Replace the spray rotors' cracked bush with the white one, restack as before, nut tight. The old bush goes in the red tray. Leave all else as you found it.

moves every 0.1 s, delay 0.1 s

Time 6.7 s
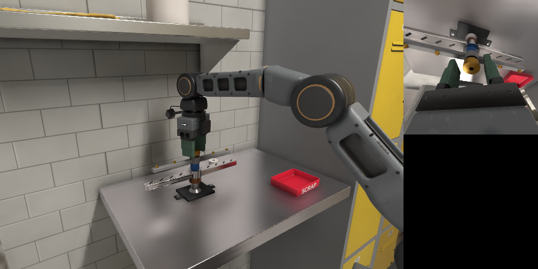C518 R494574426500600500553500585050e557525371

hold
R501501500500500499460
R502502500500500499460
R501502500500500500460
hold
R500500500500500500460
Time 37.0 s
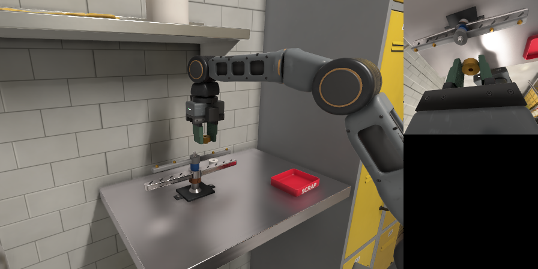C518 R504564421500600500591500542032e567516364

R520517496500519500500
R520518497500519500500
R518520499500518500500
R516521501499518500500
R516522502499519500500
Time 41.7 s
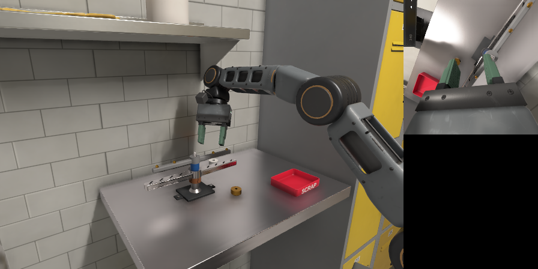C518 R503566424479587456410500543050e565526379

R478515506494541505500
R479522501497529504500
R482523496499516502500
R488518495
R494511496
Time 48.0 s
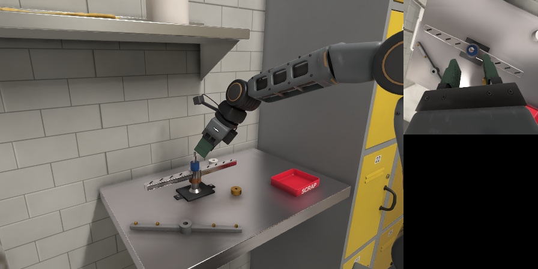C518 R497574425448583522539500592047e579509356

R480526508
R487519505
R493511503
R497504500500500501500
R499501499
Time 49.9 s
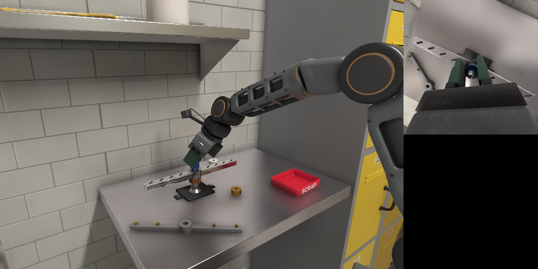C518 R491580428447582522539500592025e574512360

R500467500
R500471500
R504479500
R510489499500499500500
R517502497500495500500
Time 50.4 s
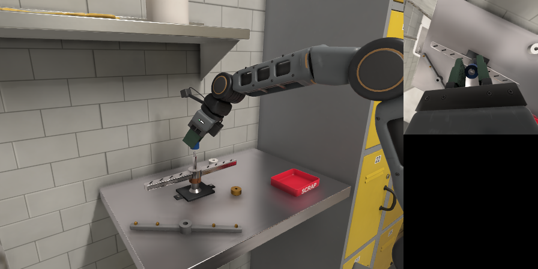C518 R492565427447582522539500592025e577510357

R523517494500491500500
R525528489500487500500
R524535484500485500500
R520539480500484500500
R516541478500484500500
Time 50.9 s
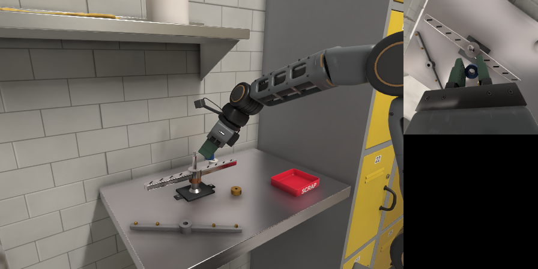C518 R504578421443582511519500598025e583508355

R512541477500485499500
R508540478500485499500
R505535483500489500500
R502529490500494500500
R501520496
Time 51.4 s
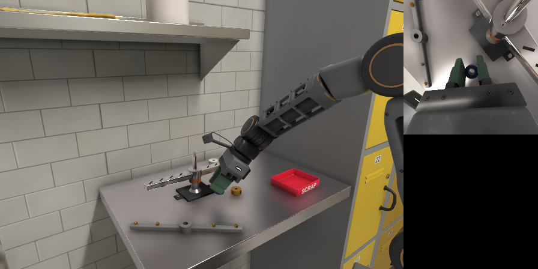C518 R509597411443582497495500600025e581509357

R500513499
R500507500
R500503500
hold
hold
R500502500500500500535
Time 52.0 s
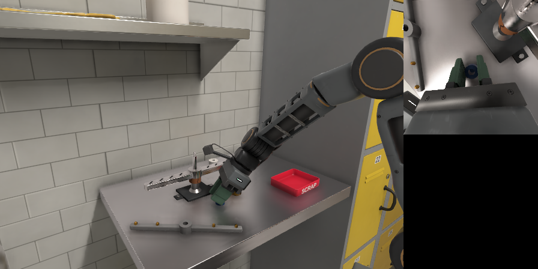C518 R509603410443582496493500600025e579510360

hold
hold
hold
hold
hold
hold
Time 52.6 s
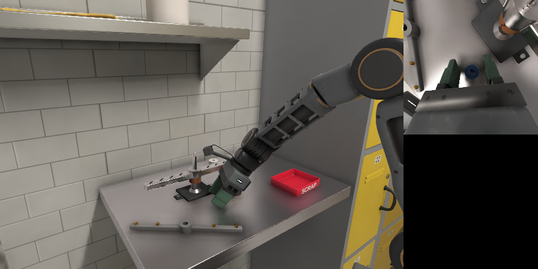C518 R509603410443582496493500600054e579511360

hold
R500496500
R500488500
R500477500500499500500
R500466501500496500500
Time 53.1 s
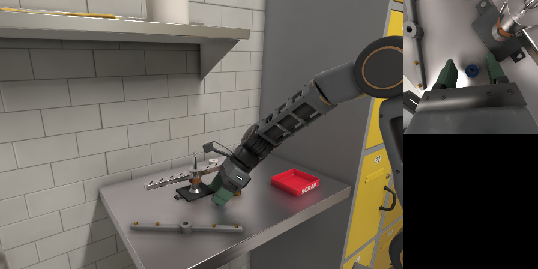C518 R509598410443582496493500600060e581509358

R500458503500492501500
R499454505500488501500
R496455511500485501500
R493459520499485502500
R490472527499485502500
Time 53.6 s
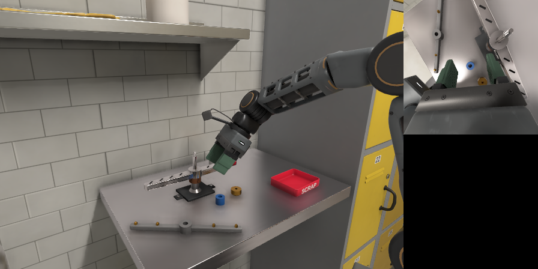C518 R507574415443580483471500596060e582509358

R486490532500486501500
R480510529499486501500
R476527521499486502500
R476534510499488502500
R479532498500493501500
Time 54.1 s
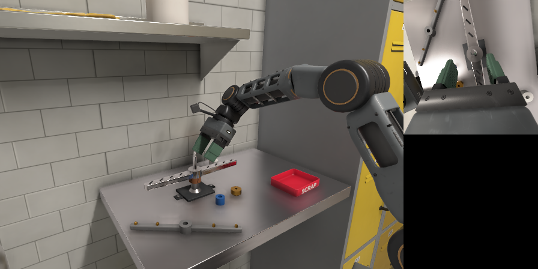C518 R497580428448579467447501585060e570522377

R484525493
R489516493
R494510496
hold
hold
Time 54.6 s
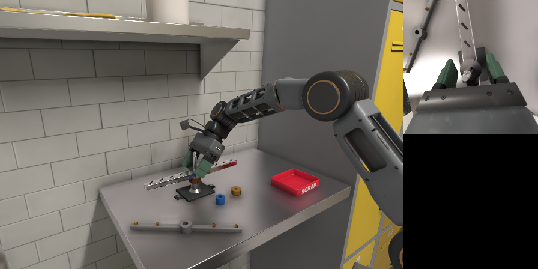C518 R492588425449579467446500584060e566524378

hold
R500500500
R500500500500500500460
R500500500500500500460
R500500500500500500460
R500500500500500500460
R500500500500500500460
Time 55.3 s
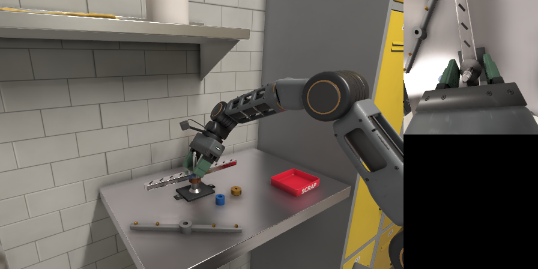C518 R492588425448579467446500584045e566524378

R500500500500500500490
R500499500500500500490
R500493500500500500490
R500484500
R500473500
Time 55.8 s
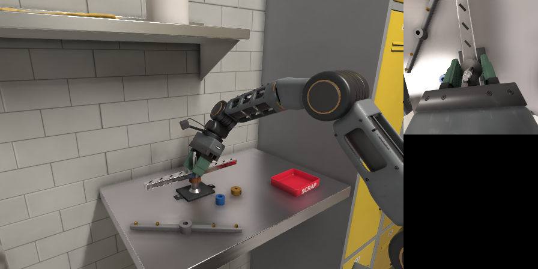C518 R492586425449579466446500584040e567523377

R500467500
R501464500
R501465500
R501469500
R499476498
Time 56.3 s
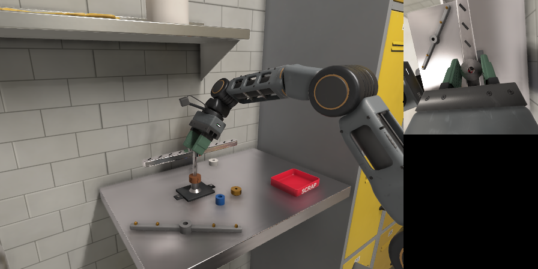C518 R492568425448579467446500584040e568521375

R495483492500502500500
R490490484500506500500
R488505475500511500500
R490519470500515501500
R494529470500518501500
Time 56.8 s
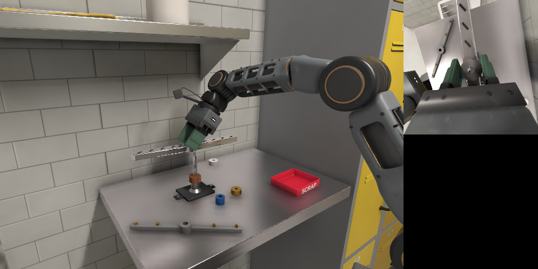C518 R487568415444579475459500591040e571515366

R499534472500519500500
R504538475499518500500
R506539478499518500500
R508539482500518500500
R509538484500516500500
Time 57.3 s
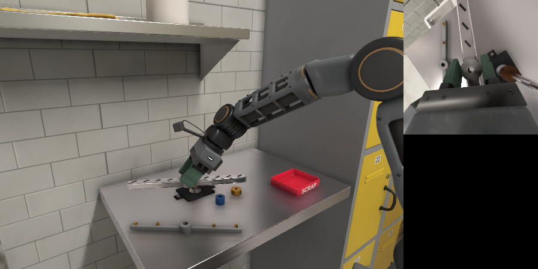C518 R488587403438578494491500600040e575511357

R509534488500511499500
R506528493500506499500
R503519497500502500500
R502511499
R501505500
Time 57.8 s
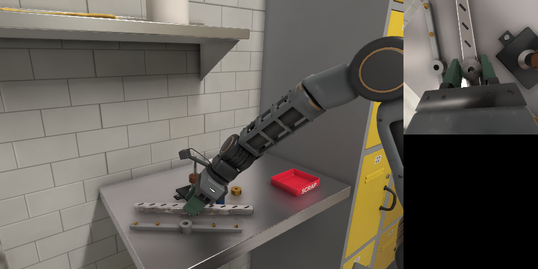C518 R492602398439579503505500600040e574511355

hold
hold
R500501500500500500516
hold
hold
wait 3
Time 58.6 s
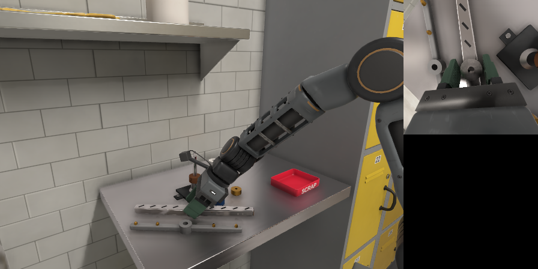C518 R492603398439579503505500600056e573511356

R500498500
R500492500
R500485500
R503481502500501500500
R507480506500502500500
